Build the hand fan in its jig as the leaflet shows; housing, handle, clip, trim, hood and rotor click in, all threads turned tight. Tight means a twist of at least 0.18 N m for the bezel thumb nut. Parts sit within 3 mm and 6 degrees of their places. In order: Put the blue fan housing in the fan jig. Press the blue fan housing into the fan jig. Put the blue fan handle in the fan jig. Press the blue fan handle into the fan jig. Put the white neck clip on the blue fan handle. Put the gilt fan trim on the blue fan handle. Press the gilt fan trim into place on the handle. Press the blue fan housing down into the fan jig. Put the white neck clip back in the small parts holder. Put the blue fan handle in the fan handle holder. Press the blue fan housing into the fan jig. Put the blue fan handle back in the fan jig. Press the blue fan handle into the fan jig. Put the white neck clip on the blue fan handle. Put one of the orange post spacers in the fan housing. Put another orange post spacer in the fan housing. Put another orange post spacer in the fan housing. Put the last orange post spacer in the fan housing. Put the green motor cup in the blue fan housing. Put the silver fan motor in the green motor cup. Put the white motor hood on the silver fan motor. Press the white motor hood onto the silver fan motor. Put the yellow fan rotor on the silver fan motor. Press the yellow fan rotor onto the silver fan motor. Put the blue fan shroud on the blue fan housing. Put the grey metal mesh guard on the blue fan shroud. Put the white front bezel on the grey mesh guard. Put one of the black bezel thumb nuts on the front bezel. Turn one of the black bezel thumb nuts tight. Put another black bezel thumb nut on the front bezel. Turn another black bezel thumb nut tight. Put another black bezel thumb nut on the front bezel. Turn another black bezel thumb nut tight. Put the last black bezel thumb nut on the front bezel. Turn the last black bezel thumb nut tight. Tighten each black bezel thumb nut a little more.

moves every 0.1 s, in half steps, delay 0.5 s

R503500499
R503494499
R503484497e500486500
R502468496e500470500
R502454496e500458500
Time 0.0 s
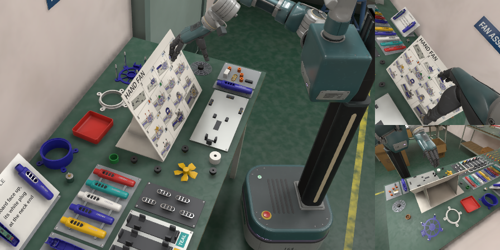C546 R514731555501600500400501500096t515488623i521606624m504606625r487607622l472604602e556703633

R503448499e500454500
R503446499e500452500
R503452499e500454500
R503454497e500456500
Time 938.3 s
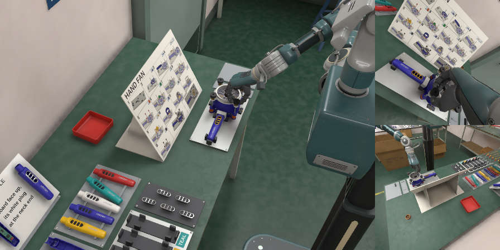C546 R562777553501600500407501537021t515529625i525565626m506564625r490543556l478542551e652688568

Ri499500500r500498504l500499504
R501498498500492500500r500499507l500499503
R501496498500478500500r500499505l501498503
R501496498500464500500r500499505
R501496498500456500500r500500502l501499502
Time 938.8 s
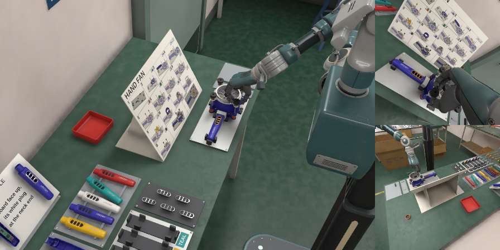C546 R562777553501600500407501537027t515526624i524569626m506567625r490543556l478541551e652688568

R501498498500450500500l500500501
R501498498500450500500l500501501
R501498498500450500500
R501500498500452500500l500501501
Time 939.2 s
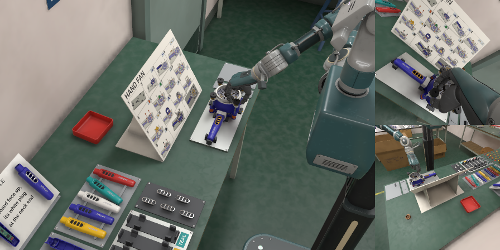C546 R562777553501600500405501530028t515526624i524569626m506568625r490541564l478539556e653687568

R500500496500452500500
R500500496500454500500
R500498496498446499500
R500498496498432499500
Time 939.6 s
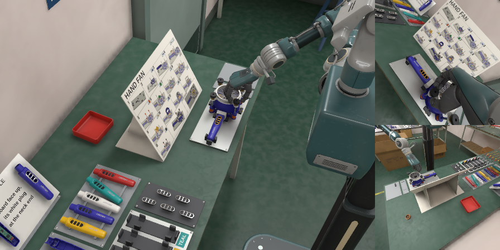C546 R562777553501600501400501497028t515526624i523569626m506568625r490540566l478538558e654685567

R498498495499422502500
R500498496499412502500
R500498496500402500500
R500498496498396499500
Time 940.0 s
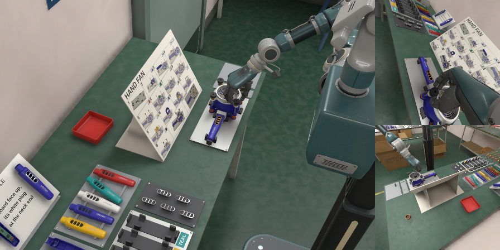C546 R562777553501600501406502465028t515526624i523569626m506568625r490541566l478539559e653686568

R499500497501394498500
R501500498501394498500
R501500498501396498500
R502500496501396498500e423532498
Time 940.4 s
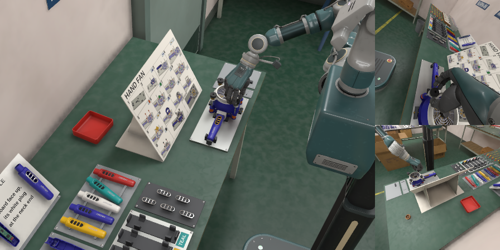C546 R562777553501600501437501422028t515526624i523569626m506568625r490541566l478539559e647692570

R501500498503394499500
R501500498503394499500
R503500499501396498500
R503500499503402499500e452502495
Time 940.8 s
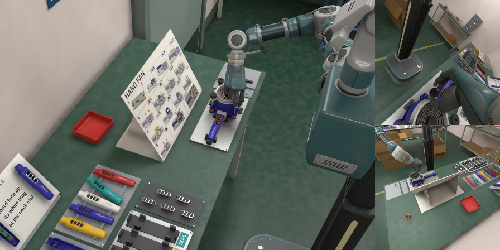C546 R562777553500600500507500400028t515526624i523569626m506568625r490541566l478539559e632703572

R502500496503412499500e461480501
R500500496503432499500e469474502
R501502498501452498500e480478502
R503504499500474500500
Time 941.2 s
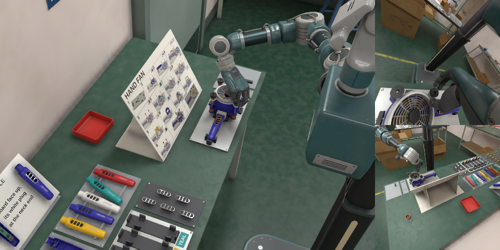C546 R562777552500600500573500431028t515526624i523569626m506568625r490541566l478539559e618709571

hold
hold
hold
Rt500503500i500497500m500498500
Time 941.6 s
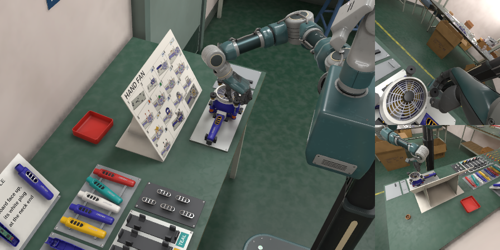C546 R562777552501600501599499486028t515526624i523569626m506568625r490541566l478539559e609707571

Rt500505500i500494500m500495500
Rt500505500i500494500
Rt499500500i500494500m500495500
Rt500501500i500498500m500499500
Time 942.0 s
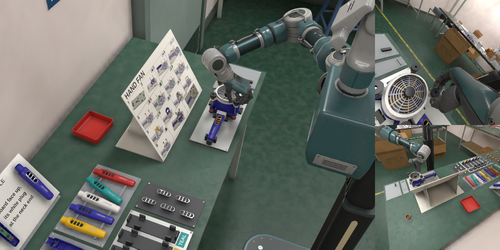C546 R562777552501600500600499498028t515526624i523569626m506568625r490541566l478539559e608706571

Rt500507498i500497499m500498499
Rt501513497i499495498m500496498r500500497l501500498
Rt501516495i499493497m500494497
R501498498500502500500r500500497l501501497
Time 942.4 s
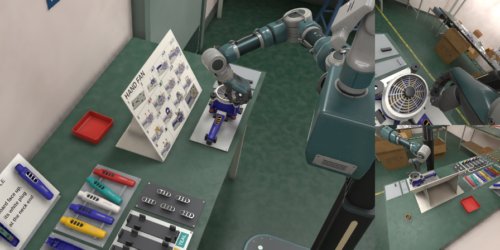C546 R562777552501600500600499498021t515528625i524563626m506564625r490541566l478539559e608706571

R501498498500514500500t501515496i499492498m500493498r500500497
R501498498500528500500l501501498
R502498496502552501500r500500497l500500498
R501498498502574501500
R501498498500590500500t503514496m499492497r500501497l500500498
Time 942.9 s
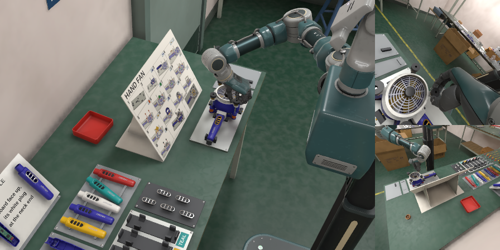C546 R562778552501600500600499498018t515530624i524562625m506563625r490541563l479539557e608706571

R501498498499600502500e547488507
R501498498501604503500r500501497l500501498
R501498498502604501500
R501498498502604501500
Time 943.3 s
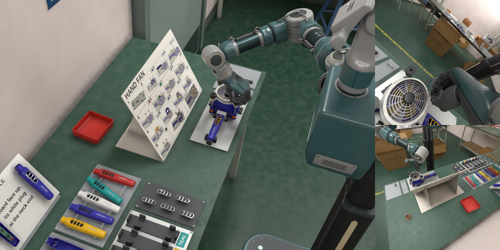C546 R562777552501600501596499471018t514530624i524562626m507564625r490541560l479540554e610706571

R501498498501604503500m500493497r500501499l500501499
R501498498501604503500
R503498499501604503500
R503498499501604503500
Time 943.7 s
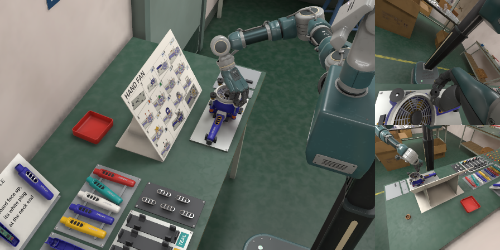C546 R562777553501600501553500415018t515530624i524562626m506563625r490541557l478541552e618704572

R503498499502602501500
R501498498502594501500
R503498499502582501500
R503500499502574501500
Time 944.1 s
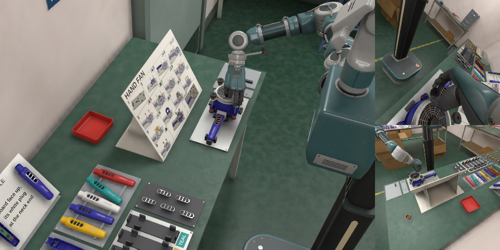C546 R562777553501600501491501400018t515530624i524562626m506563625r490542556l478542551e634699572

R503500499502562501500
R503498499502552501500
R501498498502548501500
R502498496502548501500
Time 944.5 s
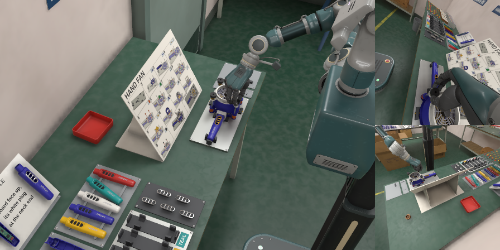C546 R562777553502600500423502437018t516530624i524562626m506563625r490542556l478542551e648691569

R502500496502548501500e512502498
R502500496502550501500
R501498498502552501500
R501498498500550500500
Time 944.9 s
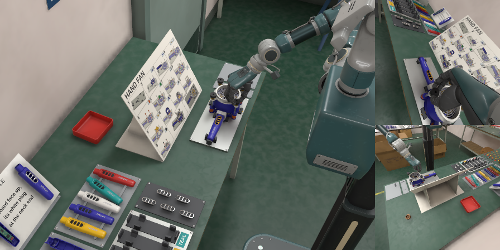C546 R562777553501600500403501475018t516530624i524563626m506563625r490542556l478542551e653686568

R501498498500544500500
R501498498502532501500
R501498498502518501500
hold
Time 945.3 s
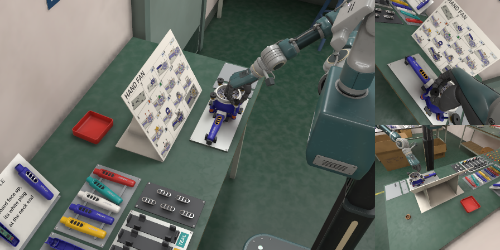C546 R562777553501600500400501509018t516530624i524562626m506563625r490542556l478542551e655686567

hold
Rt501511497i498493498m500494498r500501500
Rt500504499i499497499m500498499
Rt500499500i500501500m500501500r500499500
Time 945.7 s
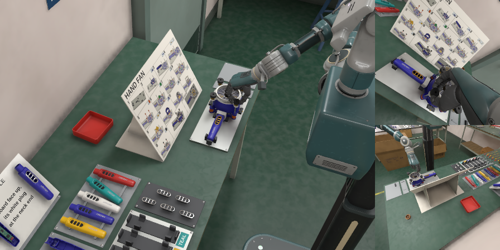C546 R562777552501600501407500536018t516530624i524562626m506563625r490542556l478542551e653688568

Rt500499500r500499500
Rt500499500i500502500m500502500
Rt500498500i500502500m500503500
Rt500496500i500504500m500504500
Rm500502500
Rt500499500i500504500r500499502l500499501
Ri500502500r500499506l501498505
R502498496500498500500t499501500i499500500r500499506l500499504
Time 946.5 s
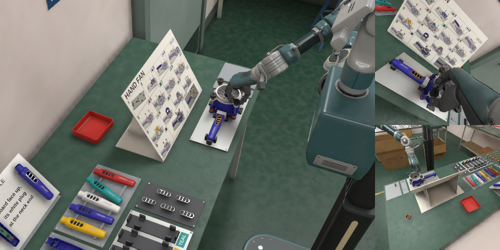C546 R562777553501600501407500537022t516528625i524564626m506565625r490542556l478542551e653688568

R502498496500486500500r500499503l501498504
R501496498501472498500r500500502l501498503
R501496498501460498500r500500502l501499504
R501496498498452499500r500500503
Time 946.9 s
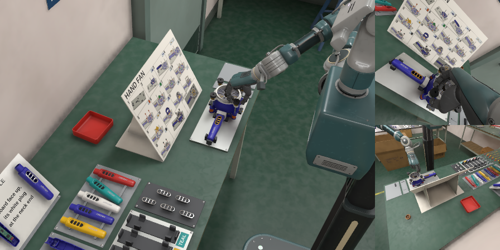C546 R562777553501600501407500537029t516525625i524569626m506568625r490541557l478541552e653688568

R501498498498448499500
R500498500500448500500r500500502
R501500498500450500500
R501500498499450502500
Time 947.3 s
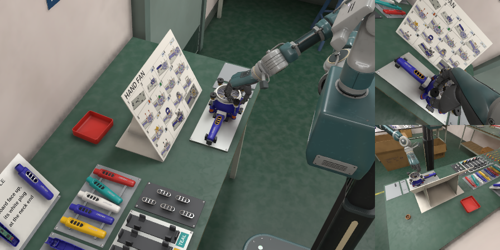C546 R562777553502600501403501524028t515525625i523568626m506568625r490540563l479538557e654687567

R499498497499450502500
R500498496500446500500
R500498494500436500500
R500498496498426499500
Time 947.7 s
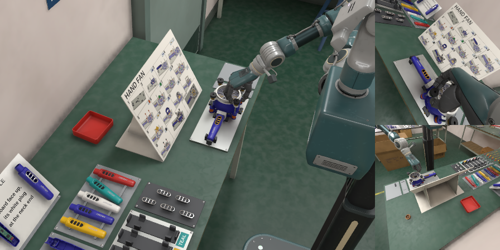C546 R562777553502600501401502488028t515525625i523568626m506568625r490540565l479539559e654686567

R498498495498416499500
R498500495500404500500e438540517
R500500496500398500500
R499498497500394500500
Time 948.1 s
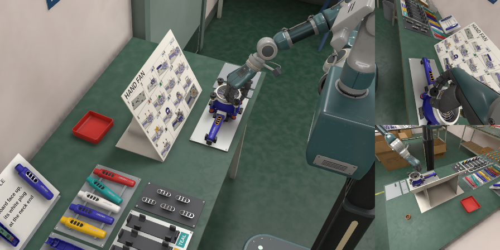C546 R562777553501600501412502453028t515525625i523568626m506568625r490540566l479539559e653687568

R501500498499394497500
R501498498501394498500e418532505
R501500498501396498500
R501500498501396498500
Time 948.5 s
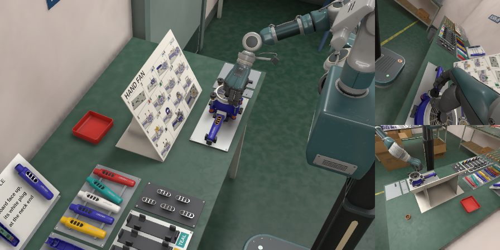C546 R562777553501600501456501410028t515525625i523568626m506568625r490540566l479539559e644694570

R503500497501396498500
R503500497503396499500
R503500497503400499500e450506494
R501500498503406499500
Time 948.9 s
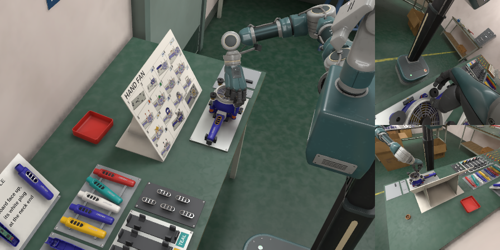C546 R562777553500600500529500404028t515525625i523568626m506568625r490540566l479539559e628702572

R501502498500424500500
R502504496500446500500e484498497
R503504499500470500500
R501500498502488501500
